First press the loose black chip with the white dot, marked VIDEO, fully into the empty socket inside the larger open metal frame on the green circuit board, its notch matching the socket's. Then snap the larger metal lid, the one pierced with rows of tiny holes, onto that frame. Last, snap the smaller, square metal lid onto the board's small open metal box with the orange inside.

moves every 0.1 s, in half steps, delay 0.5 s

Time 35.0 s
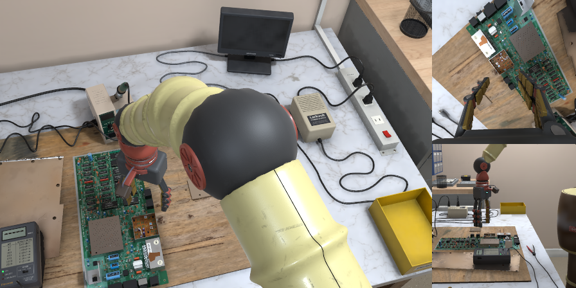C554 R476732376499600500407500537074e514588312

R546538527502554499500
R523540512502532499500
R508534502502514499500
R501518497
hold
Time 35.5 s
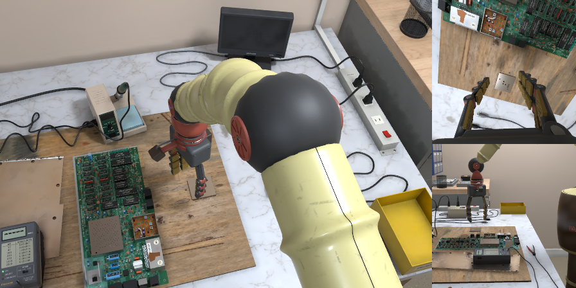C554 R499734391500600500449500586074e526591321

hold
R501496497500500500500
hold
hold
R496504500
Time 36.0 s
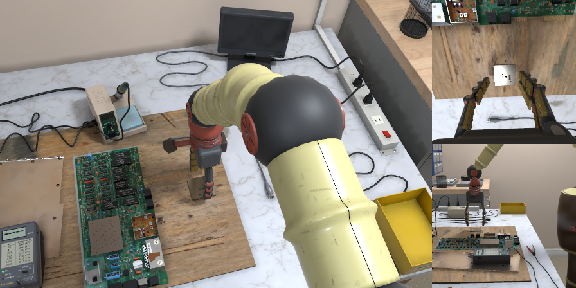C554 R506743395500600500474500597074e528598326

R491516501500498500500
R493522500
R497520499
R501514497
R501508497
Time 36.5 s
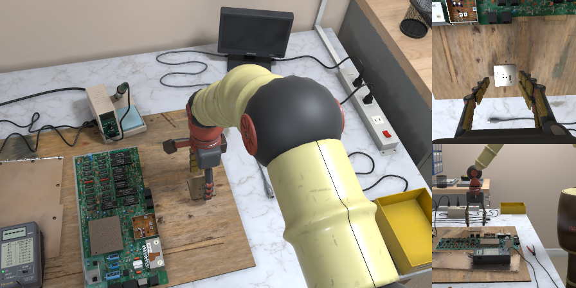C554 R506743395500600500474500597074e528598326

R501502497
hold
R501498497500500500481
hold
hold
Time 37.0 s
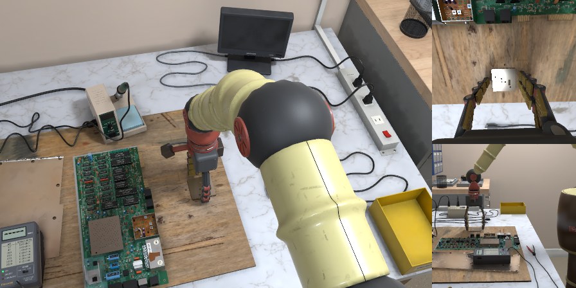C554 R504748395500600499473501596074e527602328

hold
hold
R501496497
hold
hold
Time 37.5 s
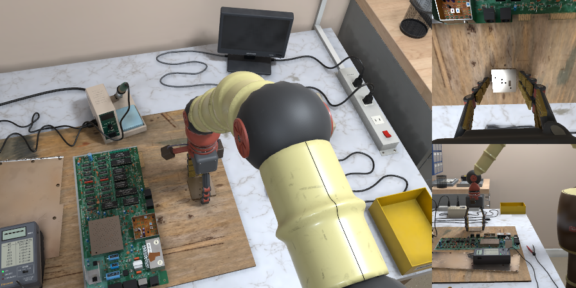C554 R504749395500600499473501596074e526603328

hold
R501498497500500500493
R501498497500500500504
hold
hold
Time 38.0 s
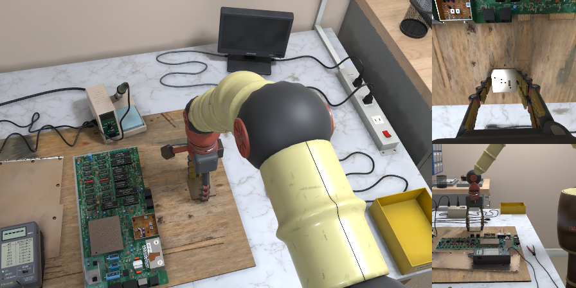C554 R504749395500600500473500596060e527602328

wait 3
R501480497
R500460496
R490432492503492501500
R482420481500480500500
R461428465500454500500
R441448451499430498500
R429472442499418498500
R426484441497414499500
R432492443498412501500
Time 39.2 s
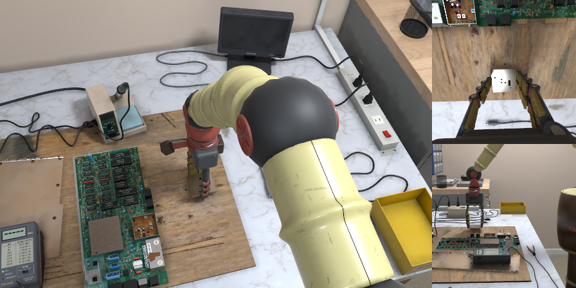C554 R504743395500600500471500596060e527597325

R434496443498412501500
R436502445498412501500
R440510449498412501500
R455520462498422501500
R470526473500440500500
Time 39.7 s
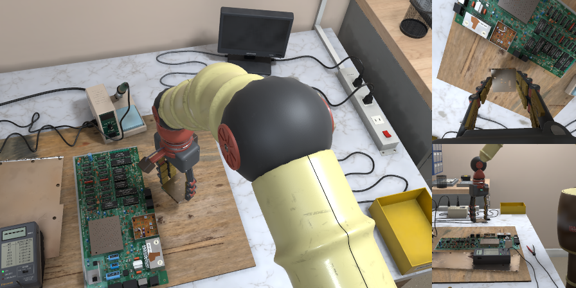C554 R489731383501600500423500564060e520588315

R486530485501464502500
R496526493501482502500
R501514497
hold
hold
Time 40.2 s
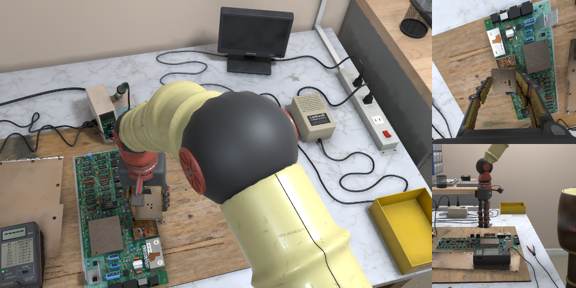C554 R474734371501600500400501492060e512588310

hold
hold
R503504489495500503500
R505510481490500506500
R507512480488500507500
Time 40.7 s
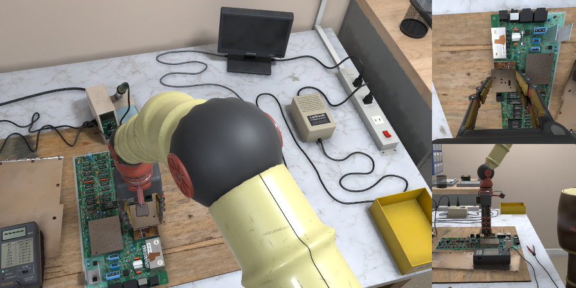C554 R472739369500600500403500474060e509591311

R507508484490500506500
R503508489493500504500
R500506493
R499504494
R499500494
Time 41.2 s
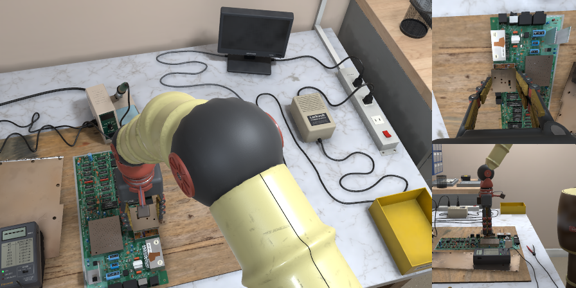C554 R472741367498600497403498475060e510592312

R499500494507500496500
R499500494512500493500
R497502495513500495500
R498504497510500497500
R501508497505500497500
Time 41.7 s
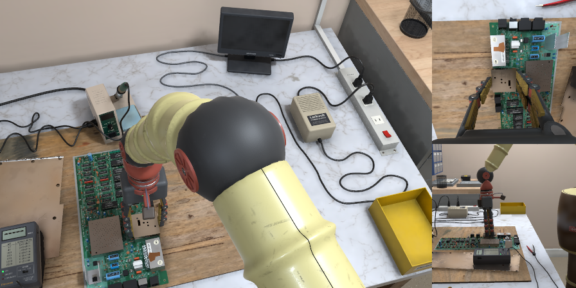C554 R472743365495600491403493475060e511594314

R502512496
hold
hold
hold
R501502497
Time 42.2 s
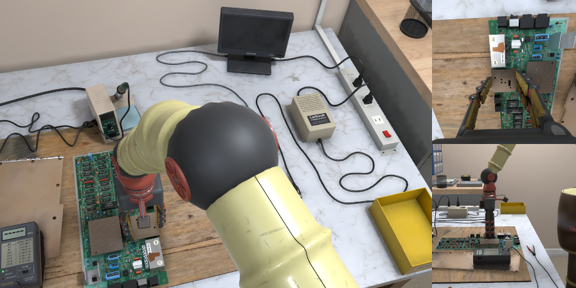C554 R472745365499600499403499475060e508593311

R501496497
R501494497
hold
hold
R501494497500500500510
R501494497500500500507
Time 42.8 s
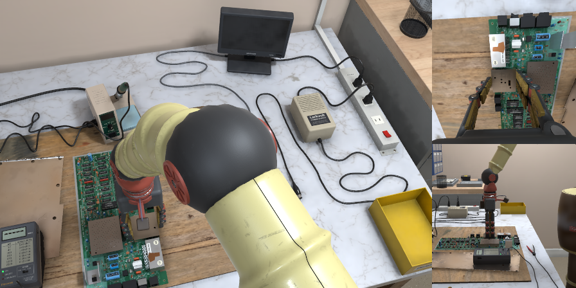C554 R472745365500600500403500475060e508593311

hold
hold
hold
hold
R501490497
R501476497
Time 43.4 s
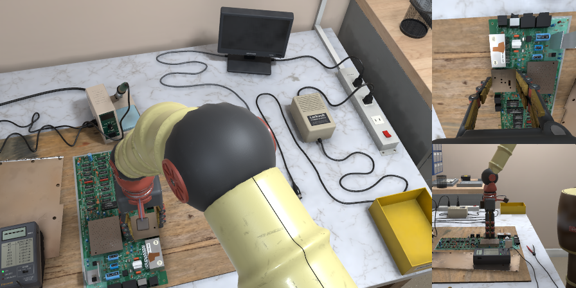C554 R472745365500600500403500475060e508593311

R501454497
R501432497
R501418497
R501412497
R501420497
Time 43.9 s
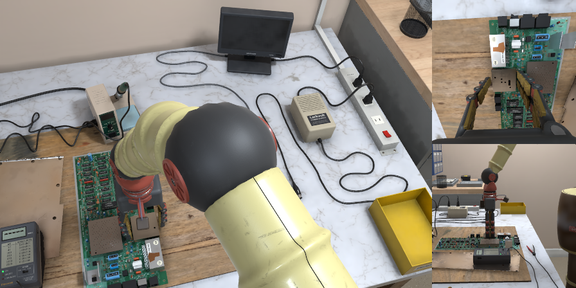C554 R472744365500600500403500475067e508592311

R500438500
R500462500
hold
R501494497
hold
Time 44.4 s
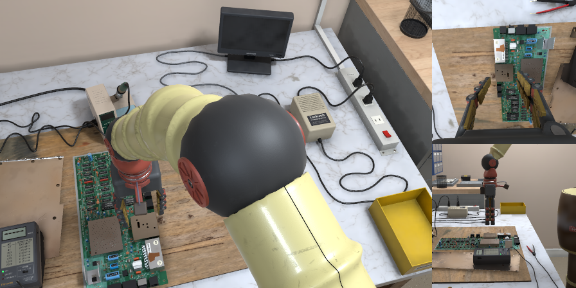C554 R472726364500600501403500475067e512582304

hold
hold
hold
hold
hold
